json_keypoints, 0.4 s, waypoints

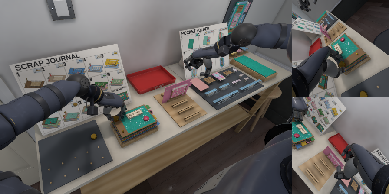R 469 -274 219, 0 0 -100, 94 35 0, 23, tips 16 20 107, 17 74 107, 6 44 74, -10 40 66, -22 39 59. L 511 84 79, 0 1 -100, 7 100 1, 16, tips 15 -31 123, 24 -63 125, 5 -62 125, -10 -42 56, -22 -42 51. Base. Camera 106 206 598, 61 -39 -69, -50 -86 6
{"right": {"points": [468.8, -274.0, 338.8, 449.0, -281.4, 218.7, 489.7, -266.2, 218.9], "thumb": [16.0, 20.2, 106.7], "index": [16.6, 73.6, 107.3], "middle": [6.0, 43.8, 74.4], "ring": [-9.9, 40.4, 66.3], "little": [-21.6, 39.3, 59.4]}, "left": {"points": [511.4, 82.9, 198.6, 512.4, 102.3, 78.8, 510.0, 66.1, 78.5], "thumb": [14.7, -31.2, 123.4], "index": [23.7, -62.5, 125.1], "middle": [5.1, -62.5, 124.8], "ring": [-10.0, -42.1, 56.2], "little": [-21.7, -42.2, 51.1]}, "base": [0.0, 0.0, 0.000]}

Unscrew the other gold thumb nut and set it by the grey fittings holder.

{"right": {"points": [469.6, -274.8, 339.1, 449.4, -282.4, 219.1, 490.1, -267.5, 219.1], "thumb": [16.1, 20.4, 106.7], "index": [16.4, 73.3, 107.4], "middle": [6.0, 44.1, 74.0], "ring": [-9.7, 40.4, 66.4], "little": [-21.3, 39.4, 58.6]}, "left": {"points": [511.7, 83.2, 198.1, 506.8, 93.3, 78.2, 516.7, 74.1, 78.1], "thumb": [17.6, -54.8, 115.4], "index": [21.6, -50.9, 121.1], "middle": [5.2, -51.9, 120.5], "ring": [-9.5, -40.9, 57.4], "little": [-20.7, -41.0, 52.4]}}
